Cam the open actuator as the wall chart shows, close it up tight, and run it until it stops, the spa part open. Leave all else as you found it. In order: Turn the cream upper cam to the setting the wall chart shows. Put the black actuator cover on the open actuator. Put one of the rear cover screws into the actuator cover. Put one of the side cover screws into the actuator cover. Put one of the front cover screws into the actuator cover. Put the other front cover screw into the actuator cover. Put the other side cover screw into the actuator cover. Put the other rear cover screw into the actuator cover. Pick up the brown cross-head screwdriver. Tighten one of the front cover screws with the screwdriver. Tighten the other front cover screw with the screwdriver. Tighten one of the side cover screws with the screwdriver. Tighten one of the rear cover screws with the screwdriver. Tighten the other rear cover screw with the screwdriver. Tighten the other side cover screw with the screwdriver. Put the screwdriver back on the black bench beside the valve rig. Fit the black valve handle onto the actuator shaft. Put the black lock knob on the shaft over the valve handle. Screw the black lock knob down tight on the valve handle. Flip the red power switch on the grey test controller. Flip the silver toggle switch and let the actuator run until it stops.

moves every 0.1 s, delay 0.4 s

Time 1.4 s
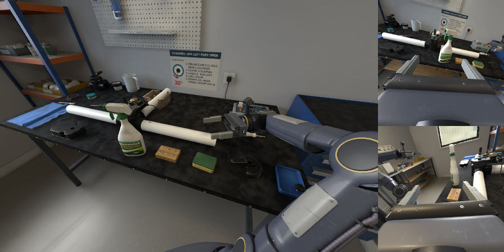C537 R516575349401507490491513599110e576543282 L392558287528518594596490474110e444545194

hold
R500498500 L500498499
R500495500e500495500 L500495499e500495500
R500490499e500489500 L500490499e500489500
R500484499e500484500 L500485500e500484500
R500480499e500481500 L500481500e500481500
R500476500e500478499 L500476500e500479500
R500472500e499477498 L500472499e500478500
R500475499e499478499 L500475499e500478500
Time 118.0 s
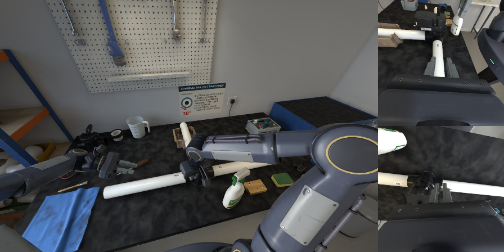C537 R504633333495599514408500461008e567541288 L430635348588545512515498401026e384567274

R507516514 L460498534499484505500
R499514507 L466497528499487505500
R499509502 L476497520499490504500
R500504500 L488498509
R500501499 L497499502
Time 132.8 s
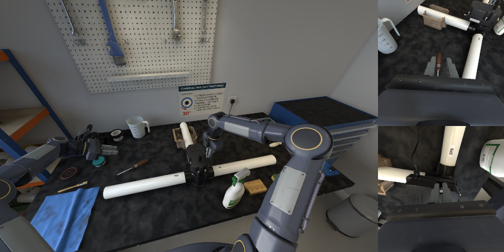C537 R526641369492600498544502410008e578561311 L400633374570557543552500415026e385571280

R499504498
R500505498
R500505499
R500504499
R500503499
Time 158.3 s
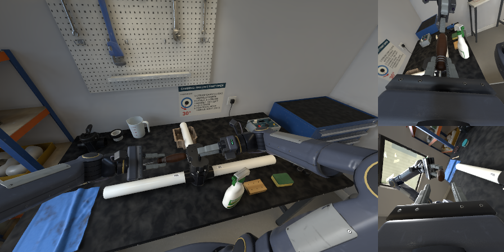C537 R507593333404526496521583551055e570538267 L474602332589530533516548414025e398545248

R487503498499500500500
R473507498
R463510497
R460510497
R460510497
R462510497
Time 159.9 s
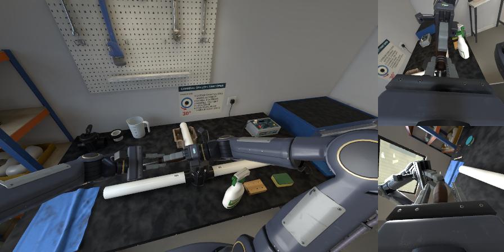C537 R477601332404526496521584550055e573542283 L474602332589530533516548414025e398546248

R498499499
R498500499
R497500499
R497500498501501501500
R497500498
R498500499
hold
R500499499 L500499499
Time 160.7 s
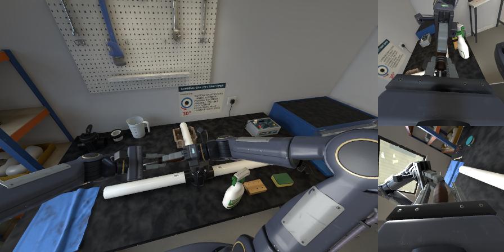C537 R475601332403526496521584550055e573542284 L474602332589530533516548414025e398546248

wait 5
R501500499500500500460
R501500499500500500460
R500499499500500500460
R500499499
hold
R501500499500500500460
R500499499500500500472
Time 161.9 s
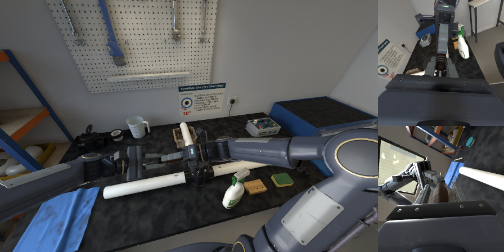C537 R475602332403525497520584551055e573542284 L474602332589530533516548414025e398546248

hold
hold
hold
hold
hold
L501500499500500500517
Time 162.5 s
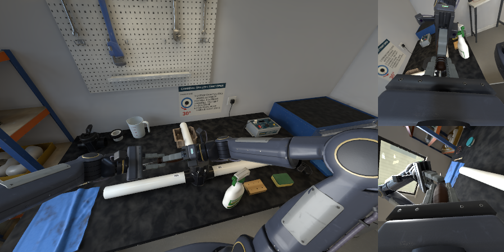C537 R475602332403525497521584551027e573542284 L474602332589530533516548414025e398546248

hold
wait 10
R516496499 L498498497
R531491500501499500500 L495497496
R540487503507498499500 L493495494
R538486507516495497500 L491495494
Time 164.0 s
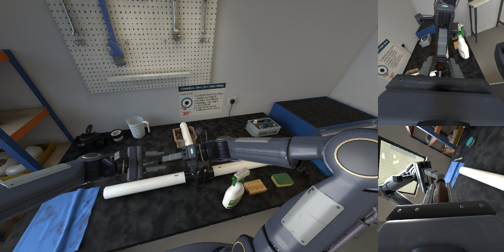C537 R475601332403525497520584551027e573542284 L474602332589530533516548414042e398546249

R527490507532490494500 L490494495
R513496504546484492500 L490494495
R506499502553480491500 L490494494
R506499502552478491500 L490494494
R506498502551476491500 L490494494
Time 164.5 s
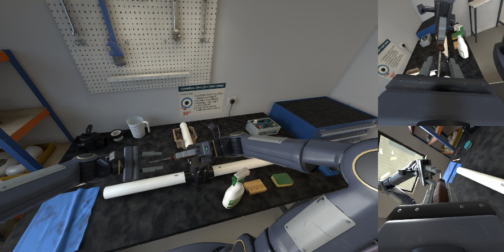C537 R489597333404528497520577560027e572539274 L471601330589530533516548414042e400544245

R506498503551474490500 L490495494
R506499503549472491500 L490496495
R506499503547470491500 L490495495
R506498503545468491500 L490495495
R506497503546465490500 L489496495
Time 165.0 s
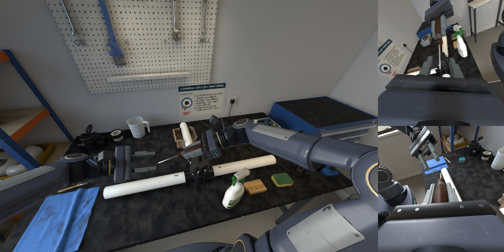C537 R494596336412548497491490599027e570538269 L465598328589530533516548414042e404541240

R506497503545463490500 L489496496
R506498504542462490500 L489496496
R506498504540460490500 L489497496
R506497504539458490500 L489497496
R506497504536457491500 L488497497
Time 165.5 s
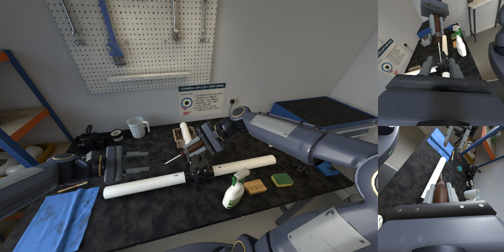C537 R497595338424565497439431540027e570538269 L460596326589530533516548414042e407540237

R506497503534456491500 L488497497
R507497503533454490500 L488497497
R507497504532453490500 L489498497
R506496504529451490500e504504514 L489498498
R506497504527450490500e504505516 L488498499
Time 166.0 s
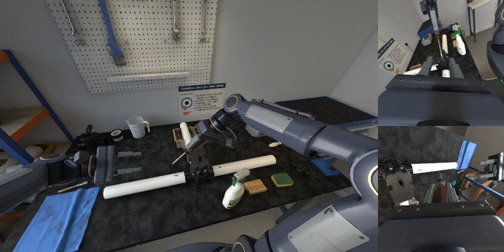C537 R500595340438579497432445452027e571538272 L454594325589530533516548414042e408540237

R507497504525449490500 L488498498
R507496503523448490500 L488498497
R507496503520448489500 L489498497
R507497504518447489500 L489498498
R506497504516445489500 L488498499
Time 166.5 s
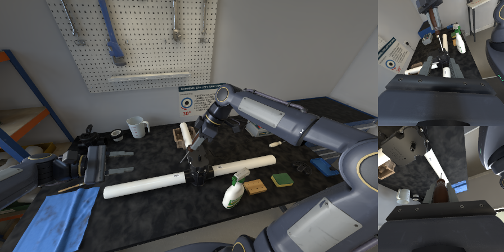C537 R503593343456590498497496400027e572540278 L448593325589530533516548414042e407540236

R506497504513446490500 L488498499
R506498503511445490500 L488498498
R507499502508445489500e499510523 L489498497
R506499502506444489500e498511525 L489498498
R506501503504447490500e497511522 L488498498
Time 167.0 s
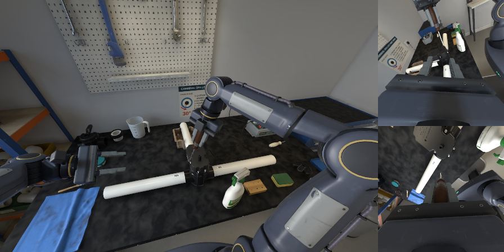C537 R507592346477597499581519445027e572543287 L441593324589530533516548414042e407540236

R505509503502466493500 L488498498
R504518502501486497500 L489498498
R503524501 L489498498
R501525500 L489498498
R500525499 L488498498
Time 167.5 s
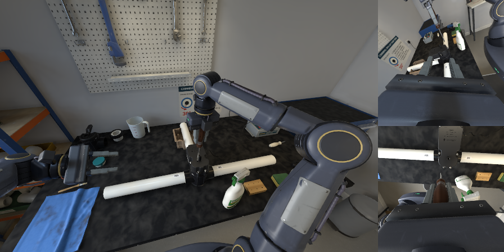C537 R510592348499600499588501548027e571548300 L434592323589530533516548414042e405541237

R500523499 L489498498
R501519499 L491498498
R501514499 L494498498
R501507498 L497499499
hold
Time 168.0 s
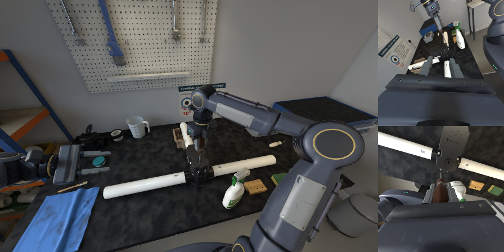C537 R511604349500600500585500553027e572549301 L428591323589530533516548414042e404542237

R500499499
hold
hold
hold
hold
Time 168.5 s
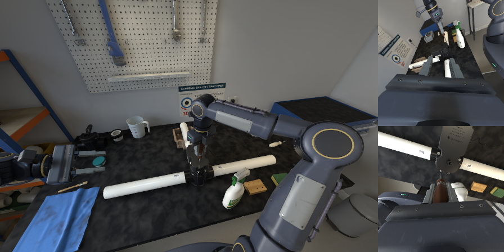C537 R511610348500600500585500552027e573550301 L425591323589530533516548414042e403542238

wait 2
R501504499
R501509500501500501500
R500512500
R501511499501504500500
R501508499500524500500
R501508499500546500500
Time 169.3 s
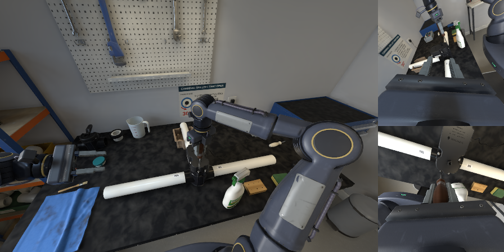C537 R511611349500600500585500552027e573550301 L425591323589530533516548414042e403542238

R501509499499558500500
R502509499499562500500
R502509498499561501500
R502509498499562500500
R502509497499562500500e495497497
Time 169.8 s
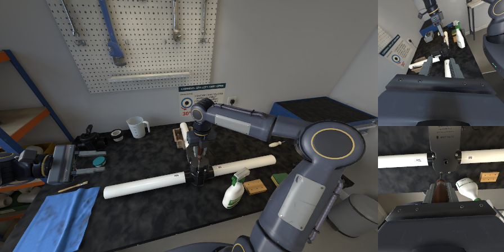C537 R510614349500600502599500513027e572549300 L425591323589530533516548414042e402542238

R502509497499563500500
R503509498499561501500
R502509498498561501500
R502509498498562500500
R501509498498563500500
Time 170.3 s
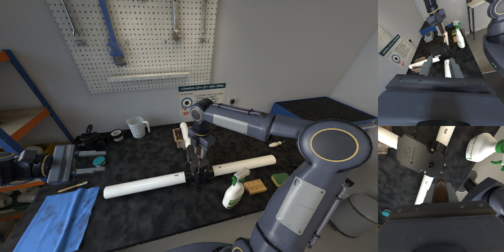C537 R511614349501600502558501419027e568545296 L425591323589530533516548414042e402542238

R502509498499561501500
R502509498499561501500 L501499499
R501509498499561500500
R501509498498561500500
R501509498498562501500
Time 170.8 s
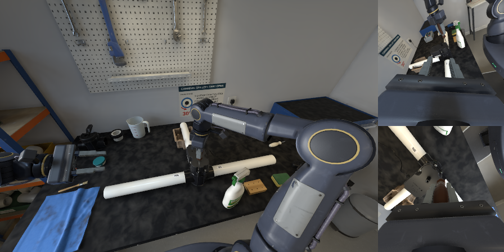C537 R511614349501600501445501416027e564542293 L425591323589530533516548414042e403542238

R502509498499562501500
R502509498499561500500
R501509499499562500500e497499501
R501509499498562500500e497500502
R502509499499562501500e497499500
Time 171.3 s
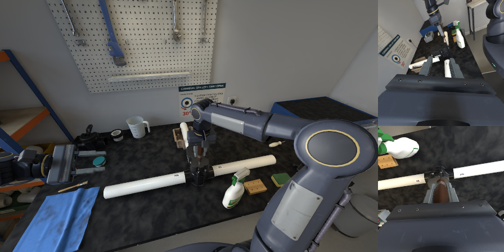C537 R511614349500600501400500508027e562540291 L425591323589530533516548414042e403542238

R502509498499562500500
R502509498499562500500
R502509498499561500500
R502509498499562500500
R502509499498561500500
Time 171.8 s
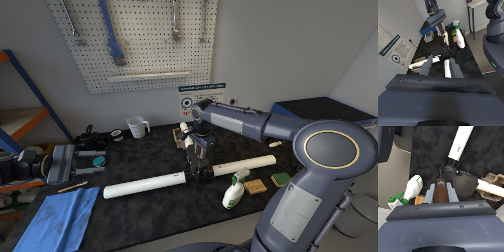C537 R511614349499600501451499587027e560540290 L425591323589530533516548414042e403542238

R502509499498557500500
R502508498499538500500
R502508498499516500500
R502508498
hold
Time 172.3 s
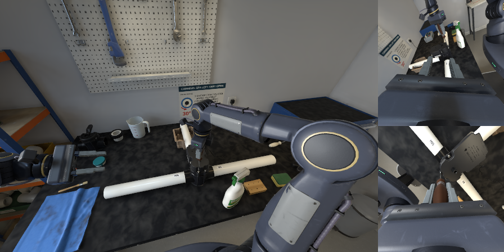C537 R511614349499600501561500579027e558538288 L425591323589530533516548414042e403542238

R501507498
R501502499499500499500
R501496500499496500500
R501495500499476500500
R500496498500454500500
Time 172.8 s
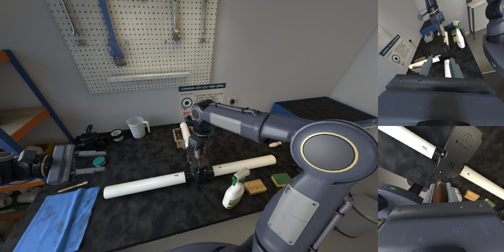C537 R511614349499600501571500570027e557538287 L425591323589530533516548414042e403542238

R500498498500443500500
R501499499500440500500
R501500499500441500500
R501500498500441500500
R501499498500441500500
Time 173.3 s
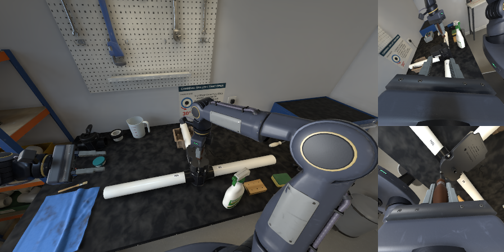C537 R511613349499600500524500597027e558539288 L425591323589530533516548414042e403542238

R501499499500439500500
R501500499500441500500
R501500499500441500500
R501499499500441500500
R501499499500440500500
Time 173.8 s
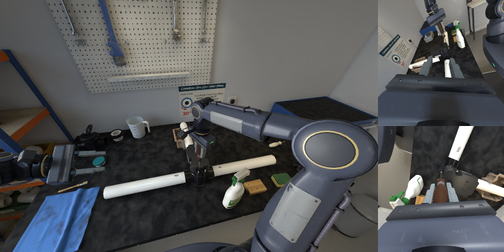C537 R511613348500600500433500574027e560539289 L425591323589530533516548414042e403542238

R501499499500440500500
R501500499500440500500
R501500499500441500500e506505506
R501499499500441500500
R501499500500440500500
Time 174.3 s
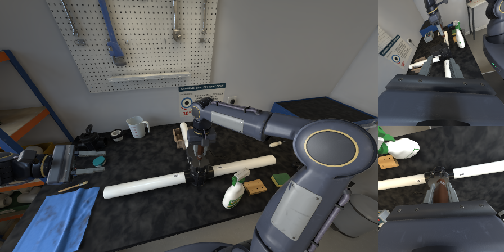C537 R511613348500600499406500466027e562541291 L425591323589530533516548414042e403542238

R501499500500441500500
R501500499500440500500
R500500499500440500500
R500500499500440500500
R500499499501440500500
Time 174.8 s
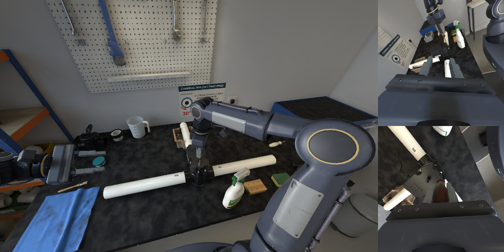C537 R511613349501600500475500403027e564542293 L425591323589530533516548414042e403542238

R501499499500440500500e509506507
R501499499500440500500
R501499500500439500500
R500499499500441500500
R500500498500440500500
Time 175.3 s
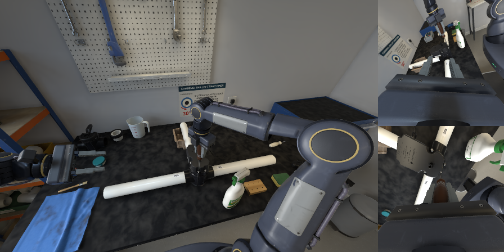C537 R511613349501600501573500432027e567544295 L425591323589530533516548414042e403542237

R500500499500444500500
R501499499500465501500
R500499499500487501500
R500499499500498500500
hold
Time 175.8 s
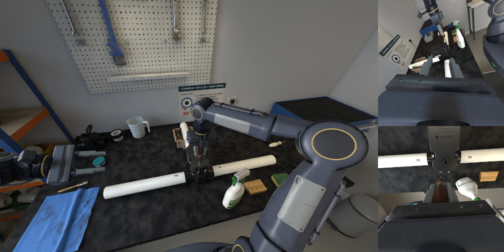C537 R511613349500600501591499542027e572548299 L425591323589530533516548414042e403542238

hold
R501504499
R501508499500504500500
R501509499500524500500
R502509498500546500500
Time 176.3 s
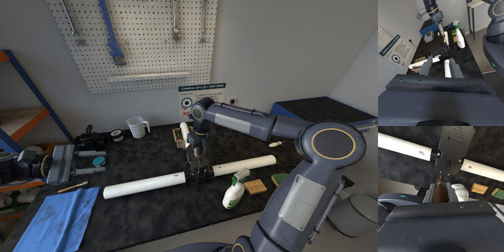C537 R511613349500600501585500552027e572549300 L425591323589530533516548414042e403542238

R502509498499558500500
R502509498499561500500
R502509498499562500500
R502509498499563500500e495497497
R502509498499562501500e496498498
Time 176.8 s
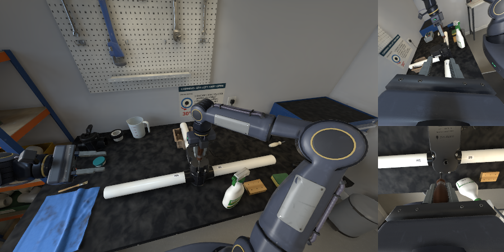C537 R511615349500600501599500513027e571548299 L425591323589530533516548414042e403542238

R502509498499563501500
R502509498499562501500
R502509498499561500500
R501509498498563500500
R501509498498562501500
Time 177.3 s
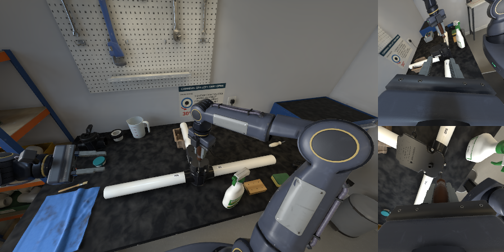C537 R511615349500600501558501418027e567544296 L425591323589530533516548414042e403542238

R502509498499561501500
R502509498499561501500
R501509498499561500500
R501509498499562500500
R502509499499562501500
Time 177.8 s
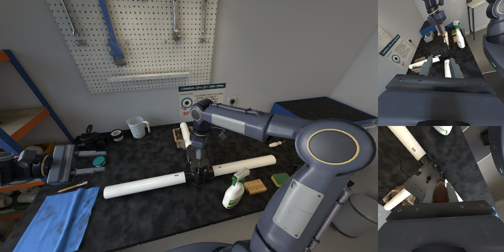C537 R511615349500600501445501416027e564542292 L425591323589530533516548414042e403542238

R502509499499562501500
R502509499499561501500
R502509498499562500500
R502509498499561500500
R502509498499561500500
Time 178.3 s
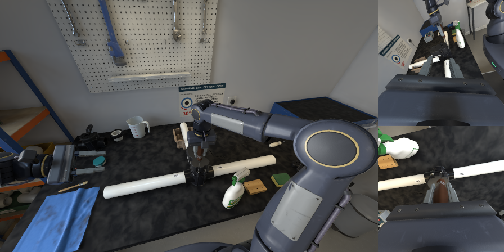C537 R511615349500600501400500498027e561540291 L425591323589530533516548414042e403542238

R502509499499563500500e497500501
R502509499499561500500
R502509499499562500500
R502509498499561500500
R502509498499562500500
